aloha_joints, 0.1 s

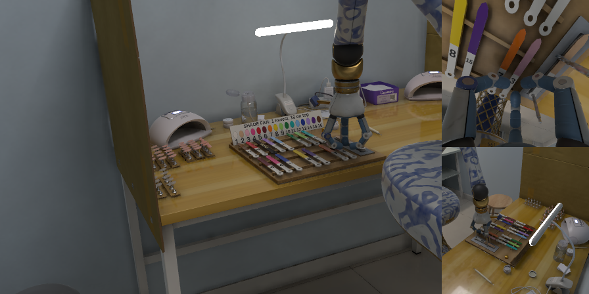R joints -45 37 -37 122 41 35 63, 433 96 32, -1 2 -100, 9 -100 -2, 21, tips 0 -18 132, 16 9 133, -16 9 133. Torso joints 473. Base. Camera -647 690 477, 92 -22 -33, -26 -96 -8
[-0.785, 0.646, -0.649, 2.121, 0.721, 0.614, 1.099, 0.15, 0.000, -0.018, 0.132, 0.016, 0.009, 0.133, -0.016, 0.009, 0.133, 0.473, 0.000, 0.000, 0.000]

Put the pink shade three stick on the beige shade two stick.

[-0.782, 0.649, -0.644, 2.123, 0.726, 0.607, 1.094, 0.14, 0.000, -0.018, 0.132, 0.016, 0.009, 0.133, -0.015, 0.009, 0.132, 0.473, 0.000, 0.000, 0.000]
